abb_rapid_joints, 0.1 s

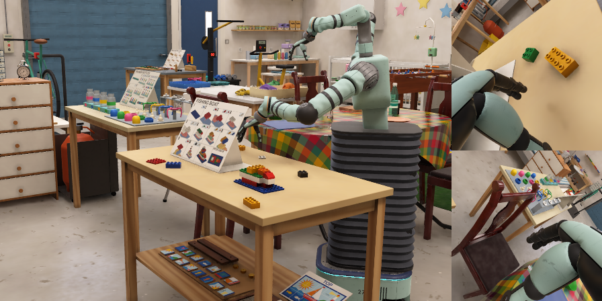R joints 28 147 2 126 136 -72 85, 372 -311 434, 0 0 -100, 91 -42 0, 81, tips 13 -10 103, 18 89 104, 3 90 105. L joints 51 42 -50 97 57 -81 72, 557 139 67, -1 0 -100, -98 18 1, 81, tips 13 10 103, 18 -89 104, 3 -89 106. Torso joints 249. Base. Camera 172 2652 563, 19 -96 -21, -98 -20 0
T_ROB_R: MoveAbsJ [28.3,146.8,2.3,125.9,136.5,-71.7,85.5], vmax, fine, tool0;
T_ROB_R: g_MoveTo 80.6;
T_ROB_R: Set_thumb [12.6,-10.4,103.3];
T_ROB_R: Set_index [17.8,89.0,104.3];
T_ROB_R: Set_middle [3.4,89.6,105.3];
T_ROB_L: MoveAbsJ [51.5,42.2,-50.0,97.3,56.5,-81.1,72.4], vmax, fine, tool0;
T_ROB_L: g_MoveTo 80.6;
T_ROB_L: Set_thumb [12.8,10.2,103.0];
T_ROB_L: Set_index [18.0,-88.9,104.3];
T_ROB_L: Set_middle [3.0,-89.1,105.6];
Set_torso [249.0];
Set_base [0.0,0.0,0.0];

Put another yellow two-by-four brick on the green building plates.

T_ROB_R: MoveAbsJ [28.4,146.8,2.3,125.9,136.5,-71.7,85.4], vmax, fine, tool0;
T_ROB_R: Set_thumb [12.6,-10.3,103.3];
T_ROB_L: MoveAbsJ [56.1,33.8,-51.5,86.1,53.9,-78.5,70.2], vmax, fine, tool0;
T_ROB_L: Set_index [18.0,-88.9,104.4];
T_ROB_L: Set_middle [3.0,-89.3,105.6];
Set_base [0.1,-0.1,0.0];
